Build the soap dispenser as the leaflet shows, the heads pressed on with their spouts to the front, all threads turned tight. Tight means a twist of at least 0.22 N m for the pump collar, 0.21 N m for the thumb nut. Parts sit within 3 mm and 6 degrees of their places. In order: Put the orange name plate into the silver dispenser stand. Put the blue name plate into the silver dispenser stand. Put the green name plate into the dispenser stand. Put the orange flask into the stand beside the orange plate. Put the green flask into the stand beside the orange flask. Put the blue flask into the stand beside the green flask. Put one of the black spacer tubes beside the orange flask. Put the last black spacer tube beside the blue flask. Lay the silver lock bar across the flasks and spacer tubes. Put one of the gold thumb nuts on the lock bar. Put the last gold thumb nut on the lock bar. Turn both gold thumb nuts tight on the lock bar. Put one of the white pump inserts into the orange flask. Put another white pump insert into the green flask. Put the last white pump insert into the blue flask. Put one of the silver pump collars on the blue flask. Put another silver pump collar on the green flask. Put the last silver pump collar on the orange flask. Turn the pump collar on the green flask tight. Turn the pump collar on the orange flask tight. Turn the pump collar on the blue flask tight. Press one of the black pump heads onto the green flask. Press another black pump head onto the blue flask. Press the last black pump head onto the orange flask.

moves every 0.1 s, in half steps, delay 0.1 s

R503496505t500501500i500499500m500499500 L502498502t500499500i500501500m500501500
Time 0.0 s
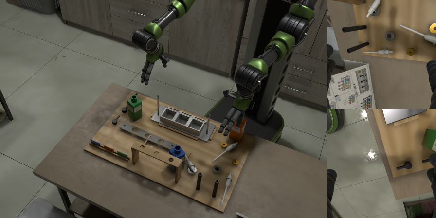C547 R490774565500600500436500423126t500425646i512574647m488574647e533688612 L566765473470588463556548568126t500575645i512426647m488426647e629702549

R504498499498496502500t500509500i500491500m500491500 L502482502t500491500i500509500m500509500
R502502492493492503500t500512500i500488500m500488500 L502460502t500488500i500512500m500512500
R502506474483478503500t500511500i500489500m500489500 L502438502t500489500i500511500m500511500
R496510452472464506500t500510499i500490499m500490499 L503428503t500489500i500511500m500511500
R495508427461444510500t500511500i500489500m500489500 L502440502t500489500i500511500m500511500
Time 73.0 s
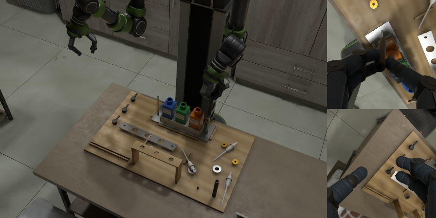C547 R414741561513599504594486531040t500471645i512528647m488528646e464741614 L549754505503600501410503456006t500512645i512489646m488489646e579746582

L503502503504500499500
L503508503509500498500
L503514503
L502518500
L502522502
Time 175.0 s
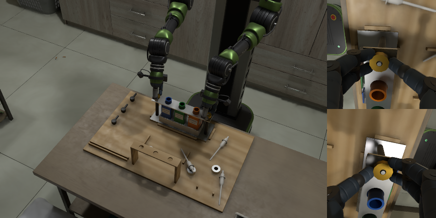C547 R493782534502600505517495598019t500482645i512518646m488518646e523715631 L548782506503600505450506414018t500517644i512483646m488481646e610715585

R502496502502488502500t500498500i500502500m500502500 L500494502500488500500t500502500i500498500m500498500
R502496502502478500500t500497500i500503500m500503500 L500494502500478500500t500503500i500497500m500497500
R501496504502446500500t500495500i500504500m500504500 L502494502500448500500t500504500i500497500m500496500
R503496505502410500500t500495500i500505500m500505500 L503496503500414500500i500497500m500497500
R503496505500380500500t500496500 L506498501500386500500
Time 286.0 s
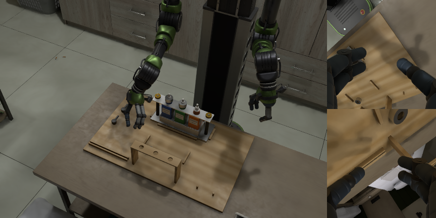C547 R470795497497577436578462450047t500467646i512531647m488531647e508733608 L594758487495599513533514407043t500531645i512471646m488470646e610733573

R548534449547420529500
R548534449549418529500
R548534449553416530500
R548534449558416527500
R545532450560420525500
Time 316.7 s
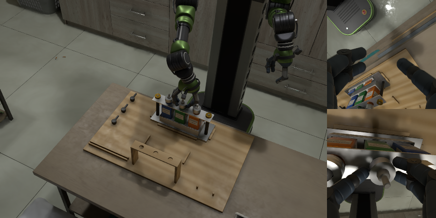C547 R521780520483599503404483521036t500473645i512525647m488525647e526702605 L616746529495599513533514407043t500531645i512471646m488470646e633721616

R499496506500384502500t500498500i500503500
R501496506500374500500i500502500
R501496506502372500500
R499498506502372500500
R497498505502372500500
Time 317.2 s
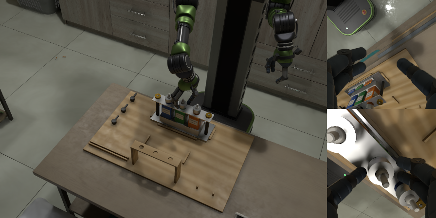C547 R521780521487598488426482435042t500470645i512529647m488529647e526696598 L616746529495599513533514407043t500531645i512471646m488470646e633721616

R497498505500372500500
R499496506500370500500
R499498504500370500500
R497498503502372500500
R497500503502372502500
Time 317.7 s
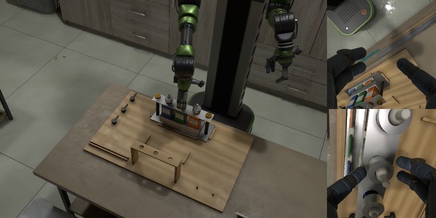C547 R521780521501598482500482402042t500470645i512529647m488529647e528693595 L616746529495599513533514407043t500531645i512471646m488470646e633721616

R497500503502372502500t500499500
R497502503500378502500
R497500503500414500500
R499500504500454500500
hold
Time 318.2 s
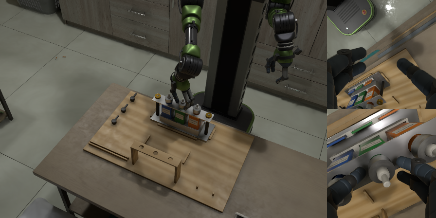C547 R520780521514598488574482435043t500469645i512529647m488529647e530696599 L616746529495599513533514407043t500531645i512471646m488470646e633721616

hold
hold
R501498504500502500500t500504500i500496500m500496500
R501498504500504500500i500495500m500495500
R501498504500508500500t500504500i500495500m500495500
R501498504500512500500t500504500i500496500m500496500
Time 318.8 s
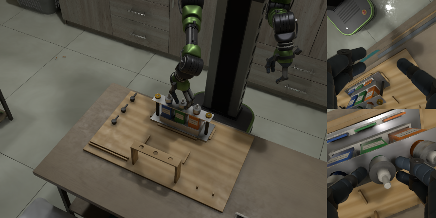C547 R521780521513598489574482435036t500472645i512526647m488526647e531696599 L616746529495599514533514407043t500531645i512471646m488470646e633721616

R501498504500522500500t500504499i500497499m500497499
R501498504500538500500t500513496i500490497m500489497
R501498504498568500500t500502500i500498500m500498500
R503498503498596500500t500507499i500494499m500493499
R503498505500614500500t500514496i500489497m500489497
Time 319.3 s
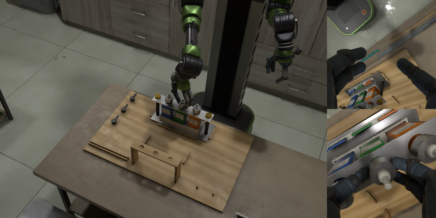C547 R521780521508598484546482413030t500476645i512522646m488522647e530695597 L616746529495599514533514407043t500531645i512471646m488470646e633721616

R503498505500622498500t500515495i500488496m500488496
R501498504500624498500t500513496i500489497m500489497
R502498502500624498500t500509498i500492498m500492498
R502498502500624500500t500507498i500493498m500493498
R502498502500624500500t500506499i500494499m500494499
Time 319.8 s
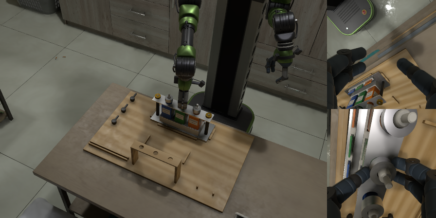C547 R522780521493598484460482410028t500477645i512522646m488522647e527693595 L616746529495599514533514407043t500531645i512471646m488470646e633721616

R502500502500624500500t500505499i500495499m500495499
R502498502498624498500t500504499i500496499m500496499
R502500500498624498500t500504499m500497499
R500500500498624498500t500503499i500497499m500498499
R500500500500624500500t500502499i500498499
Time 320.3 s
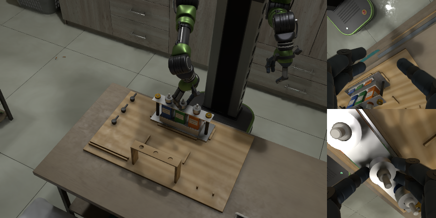C547 R522780521483598496404483476029t500476645i512522646m488522647e526699602 L616746529495599514533514407043t500531645i512471646m488470646e633721616

R500498500500616500500t500502500
R502498502498584500500t500504499i500497499m500497499
Rt500507499i500494499m500494499
R500498502498514500500t500508498
R500498502
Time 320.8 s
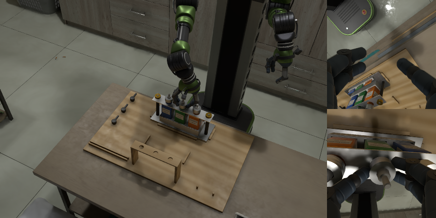C547 R522780520484599505406483530029t500476645i512522647m488522647e526703607 L616746529495599514533514407043t500531645i512471646m488470646e633721616

Rt500506499i500495499m500495499
Rt500504499i500496499m500497499
Rt500502499i500498499m500498499
R499498504500498500500t500501500i500499500m500499500
R499498504500496500500t500499500i500501500m500501500
R499498504500490500500t500498500i500502500m500502500
R501496504500476500500t500497500i500503500m500503500
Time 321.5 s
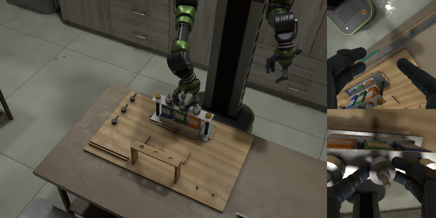C547 R522780521484599505406483529031t500475645i512523647m488523647e526703607 L616746529495599513533514407043t500531645i512471646m488470646e633721616

R501496504500440500500t500496500i500504500m500504500
R501496504500404500500t500496500i500506500m500506500
R499496506500378500500
R499496506500368500500i500503500
R499496506500364500500
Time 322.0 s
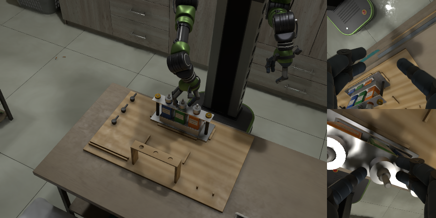C547 R522780521483598495405483473042t500470645i512529647m488529647e526698601 L616746529495599513533514407043t500531645i512471646m488470646e633721616

R499498506502364500500
R499498506502364500500
R497498505502364500500
R497498505500364500500
R497498503500364500500
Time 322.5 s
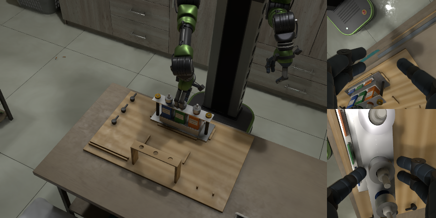C547 R521780521495598483471482406043t500470645i512529647m488530647e527693595 L616746529495599513533514407043t500531645i512471646m488470646e633721616

R497500503500364502500
R497502503500370502500
R499500506502408502500
R499498504502450500500
hold
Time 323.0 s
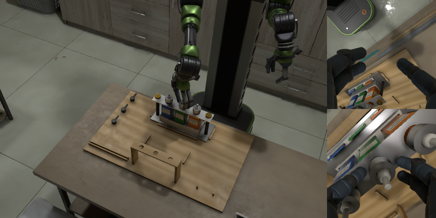C547 R521780521510598486556483419043t500470645i512529647m488530647e530695597 L616746529495599513533514407043t500531645i512471646m488470646e633721616

hold
hold
R500500502498502502500t500504500i500495500m500495500
R500500502498506502500t500505500m500494500
R499500504498508500500t500505500i500495500
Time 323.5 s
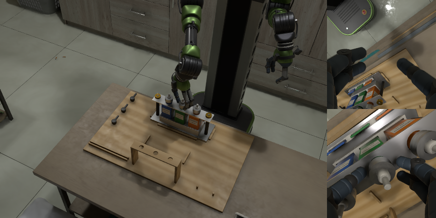C547 R521781521510598485557482419037t500473645i512526647m488527647e530695597 L616746529495599514533514407043t500531645i512471646m488470646e633721616

R499498504500512500500t500503499i500497499m500497499
R501498504500522500500t500513496i500489497m500489497
R501498504500540500500t500518494i500486496m500486496
R503498503500574498500t500518494i500486496m500486496
R503498503498606498500t500516494
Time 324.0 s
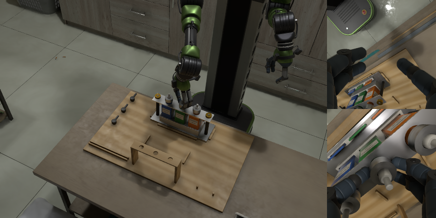C547 R521781521506598483537482409028t500477644i512522646m488522646e530694596 L616746529495599514533514407043t500531645i512471646m488470646e633721616

R503496503498628498500t500513496i500489497m500489497
R503498505500630500500t500512496i500490497m500490497
R501496504500594498500t500510497i500491498m500491498
R499496504500550498500i500492498m500492498
Rt500509498
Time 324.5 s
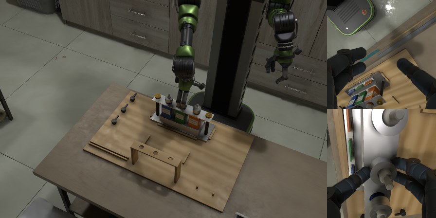C547 R521781521494598484462483409028t500477644i512523646m488522646e527693595 L616746529495599514533514407043t500531645i512471646m488470646e633721616

R499498504500504500500t500508498i500493498m500492498
Rm500493498
Rt500508498i500494498m500494498
R500498502500502500500t500510497i500492498m500492498
R500498502500512500500t500520492i500484494m500484494
R499498504500528500500t500529487i500477491m500477491
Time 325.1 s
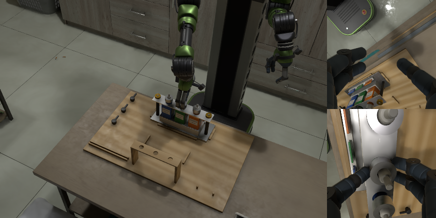C547 R521781521493599484461483409029t500477645i512522646m488522646e527693595 L616746529495599513533514407043t500531645i512471646m488470646e633721616

R499498504498546500500t500528487
R499496504498560500500t500528487i500476491m500476491
R502496502498568500500
R502496500500570500500
R502496500500566500500
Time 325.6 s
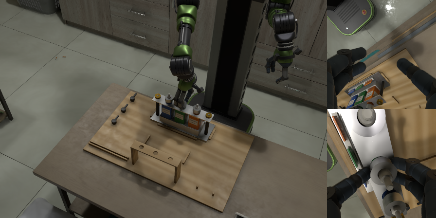C547 R521781521488598487431483430026t500479644i512521646m488522646e526695598 L616746529495599514533514407043t500531645i512471646m488470646e633721616

R500496502498558500500
R499498504498540500500t500526488i500479491
hold
Rt500525489i500481492m500476490 L499498504
hold
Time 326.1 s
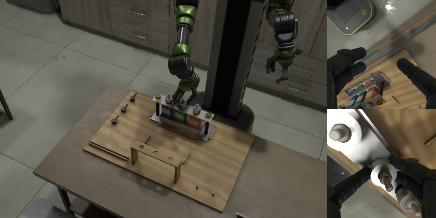C547 R522781521485599492413483454026t500479644i512520646m488523647e526697600 L616746529495599514533514407043t500531645i512471646m488470646e633721616

Rt500524490i500481493m500477491
R497496505500504500500i500482493
R497496505500520500500t500523490
R497496503500534500500
R497498505498532502500
R497498505498520502500
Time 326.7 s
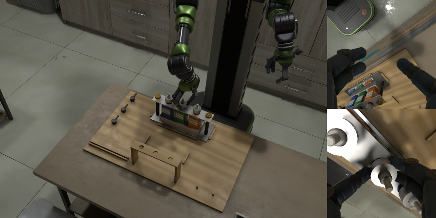C547 R522781521484599494407483466026t500479644i512520646m488523647e526698600 L616746529495599514533514407043t500531645i512471646m488470646e633721616

hold
hold
hold
R497496503498522502500
R497496503498536502500
R497496503498536500500
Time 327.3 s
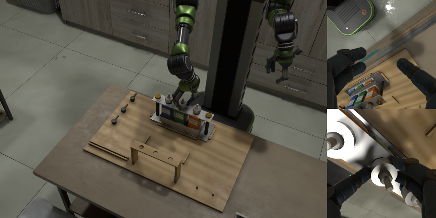C547 R522781520484599495405483475025t500479644i512519646m488523647e526699602 L616746529495599514533514407043t500531645i512471646m488470646e633721616

R496498507500522500500
Rt500521492i500486494m500476490
hold
hold
R498498510500520502500t500520493i500487495m500477491
